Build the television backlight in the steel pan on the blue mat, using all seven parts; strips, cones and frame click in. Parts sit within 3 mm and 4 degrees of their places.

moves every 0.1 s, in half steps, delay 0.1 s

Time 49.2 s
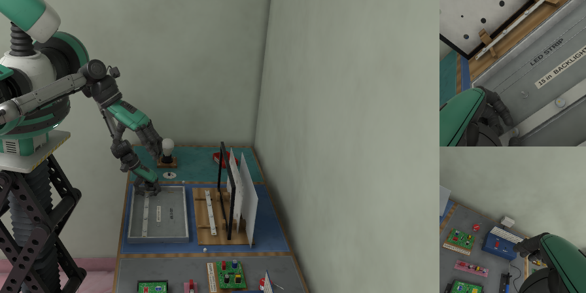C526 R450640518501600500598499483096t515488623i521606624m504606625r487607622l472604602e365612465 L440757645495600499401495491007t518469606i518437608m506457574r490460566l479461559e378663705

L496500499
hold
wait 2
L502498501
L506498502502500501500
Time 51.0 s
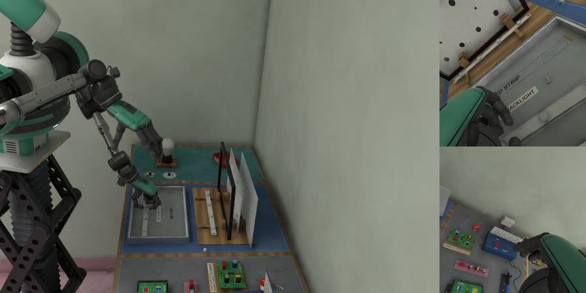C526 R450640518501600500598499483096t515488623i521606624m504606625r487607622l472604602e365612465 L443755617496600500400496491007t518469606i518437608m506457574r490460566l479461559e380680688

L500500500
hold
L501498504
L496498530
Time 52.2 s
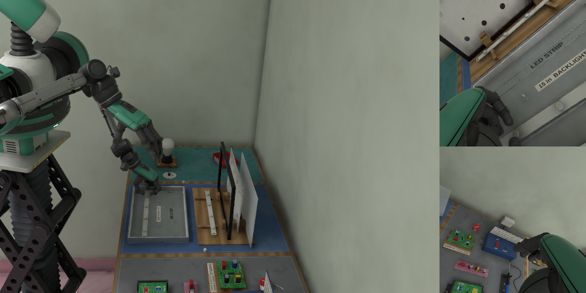C526 R450640518501600500598499483096t515488623i521606624m504606625r487607622l472604602e365612465 L441756645495600499401495491007t518469606i518437608m506457574r490460566l479461559e378662705

L496506501
L494502498
L496500499
hold
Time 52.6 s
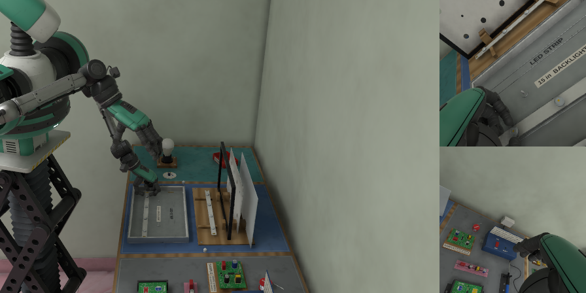C526 R450640518501600500598499483096t515488623i521606624m504606625r487607622l472604602e365612465 L440757645495600499401495491007t518469606i518437608m506457574r490460566l479461559e377662705

hold
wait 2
L502500501502500501500
L502496501
L501492496
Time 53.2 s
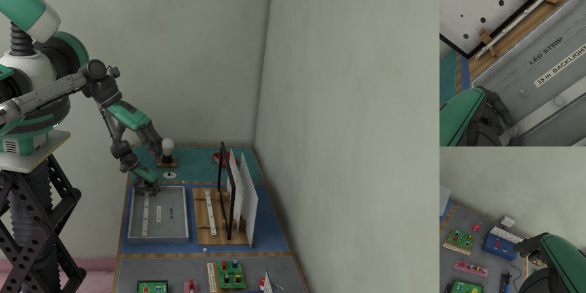C526 R450640518501600500598499483096t515488623i521606624m504606625r487607622l472604602e365612465 L440757645495600500401495491007t518469606i518437608m506457574r490460566l479461559e377663705

L503488480
L505488458
L507494434501500498500
L509500418
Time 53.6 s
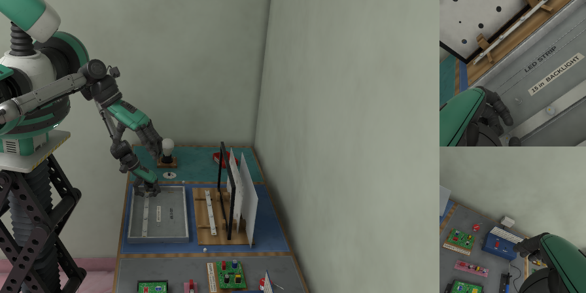C526 R450640518501600499598499483096t515488623i521606624m504606625r487607622l472604602e365612465 L441755639495600500401495491007t518469606i518437608m506457574r490460566l479461559e378665703

L511502412e513558443
L512500416
L509500434501500498500
L504500453
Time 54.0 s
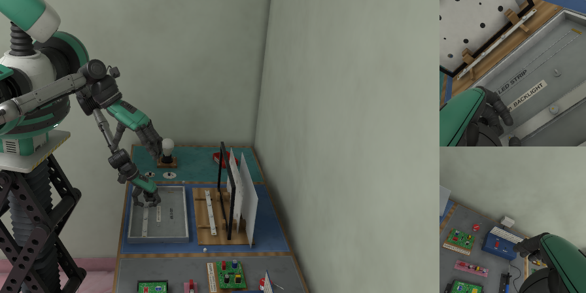C526 R450640518501600500598499483096t515488623i521606624m504606625r487607622l472604602e365612465 L443755621496600500400496491007t518469606i518437608m506457574r490460566l479461559e380677692

L502500478
hold
hold
L499504502497500503500t500498500i500502500
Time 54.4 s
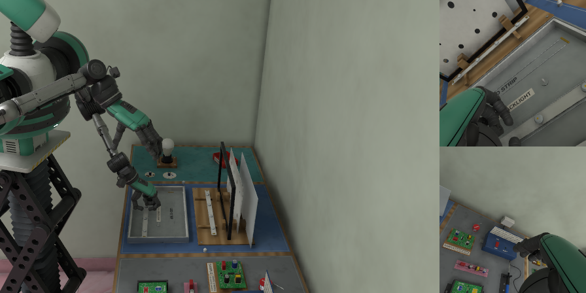C526 R450640518501600500598499483096t515488623i521606624m504606625r487607622l472604602e365612465 L443755617497600500400497491007t518469606i518437608m506457574r490460566l479461559e380681687

L498510501497500505500t500495500i500505500
L499510502498500506500
L498510499498500508500i501505500
L500514500i501505500
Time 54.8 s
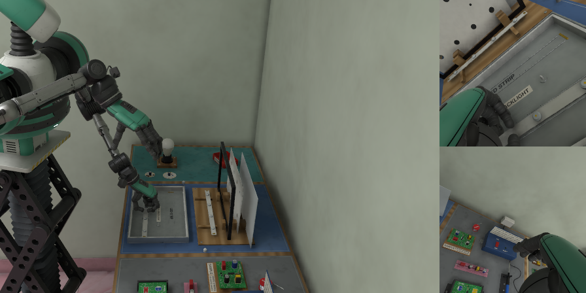C526 R450640518501600500598499483096t515488623i521606624m504606625r487607622l472604602e365612465 L443757617493600499401493491001t518465606i518441608m506457574r490460566l479461559e380681687

L499516502t500499500i501505500
L498516501t500498500i500504501
L494518500t500497500i500503501
L492518500
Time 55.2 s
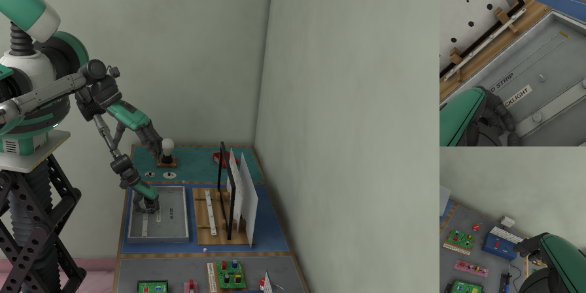C526 R450640518501600500598499483096t515488623i521606624m504606625r487607622l472604602e365612465 L443758617492600498401492491000t517463606i519448606m506457574r490460566l479461559e381681686

L492516500501500502500t501497500i500501502
hold
Lt500497501
L492514500501500502500t500504501i498493503
L498496499503498495500t500510501i497485502
L508476500505496489500t500515502i497482502
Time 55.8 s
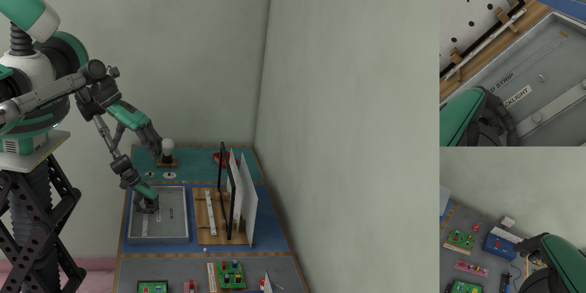C526 R450640518501600500598499483096t515488623i521606624m504606625r487607622l472604602e365612465 L443758617493600498401493491000t517462606i519447605m506457574r490460566l479461559e380681686

L534450503505496483500t500510501i497484502
L553438502504496485500t500502499i500498500e522494504
L573448505503498490500t500498499i500504500
L587468506i501505500
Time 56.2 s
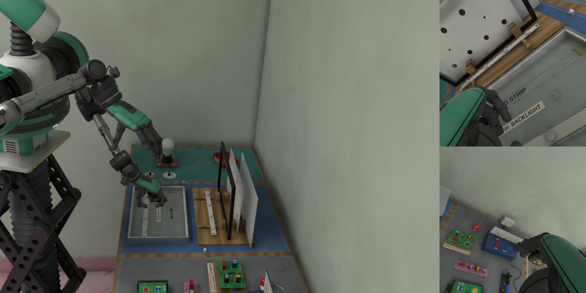C526 R450640518501600500598499483096t515488623i521606624m504606625r487607622l472604602e365612465 L452748617504600501401504488014t517473607i517431608m506457574r490460566l479461559e384681686

L593488510
L594500512t500499500
L592506512
L592506512
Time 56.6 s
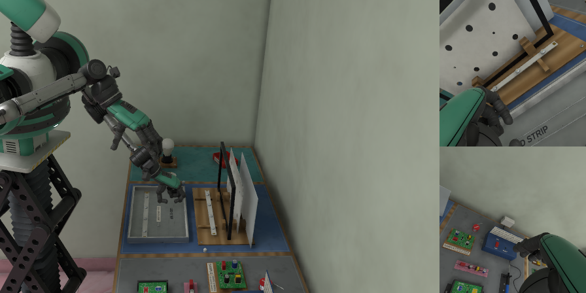C526 R450640518501600500598499483096t515488623i521606624m504606625r487607622l472604602e365612465 L469746619504600501401504488011t517472606i518435608m506457574r490460566l479461559e391681682

L590506511e551494470
L590506511
L590506511
L584506512
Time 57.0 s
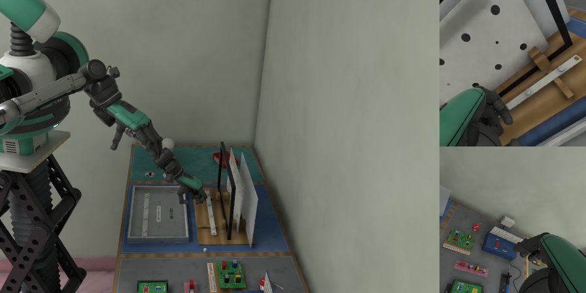C526 R450640518501600499598499483096t515488623i521606624m504606625r487607622l472604602e365612465 L489748621504600502401504488010t517471606i518435608m506457574r490460566l479461559e402680675

L564504508498500499500
L542502505
L520500503
hold
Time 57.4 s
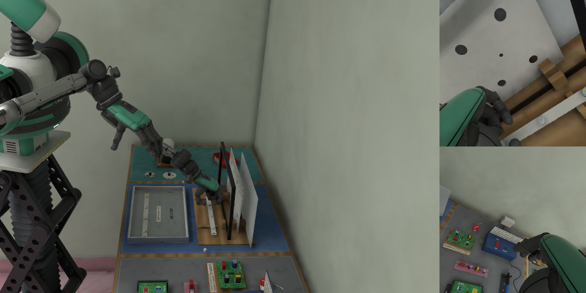C526 R450640518501600500598499483096t515488623i521606624m504606625r487607622l472604602e365612465 L504749622503600501401503488010t517471606i518435608m506457574r490460566l479461559e410678667

hold
L498500499
L500502500
L500510500501500498500
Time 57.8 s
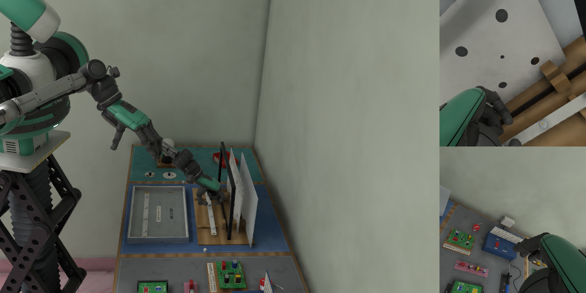C526 R450640518501600500598499483096t515488623i521606624m504606625r487607622l472604602e365612465 L504749622504600501401504488010t517471606i518435608m506457574r490460566l479461559e410678667

L499520502
L499528502499500498500
L499528502
L499522502501500498500
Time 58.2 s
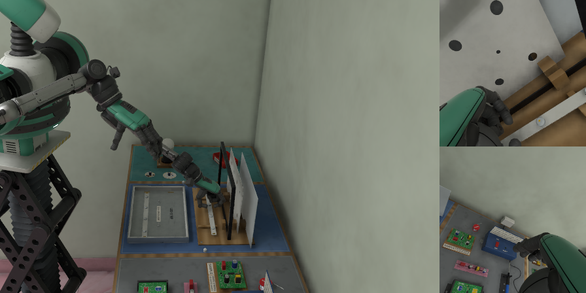C526 R450640518501600500598499483096t515488623i521606624m504606625r487607622l472604602e365612465 L504753622505600501401505488010t517471606i518435608m506457574r490460566l479461559e410679665

L500516500
hold
L500502500
hold
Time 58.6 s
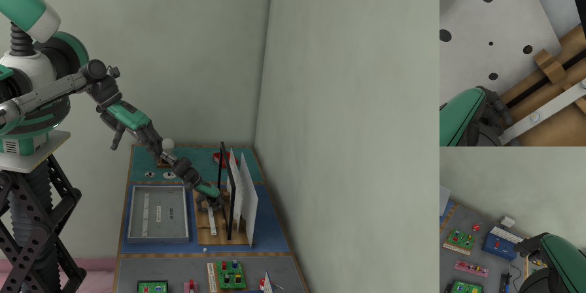C526 R450640518501600500598499483096t515488623i521606624m504606625r487607622l472604602e365612465 L504756623506600501401506488010t517471606i518435608m506457574r490460566l479461559e410680664

hold
Lt500496500i500505500
hold
Li500505500
Lt500498500i501505500
Lt500501500i500502499
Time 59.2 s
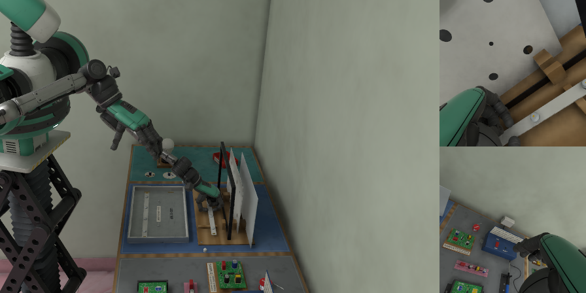C526 R450640518501600500598499483096t515488623i521606624m504606625r487607622l472604602e365612465 L504756623506600501401506488005t517468607i518440609m506457574r490460566l479461559e410680664

Lt501500499i501502498m500500497r500499498l500500498
Lr500500497
Lt500496499i500503499m500500497l501500497
Lt500497499m500500497r500500497
Lm500500497l500500498
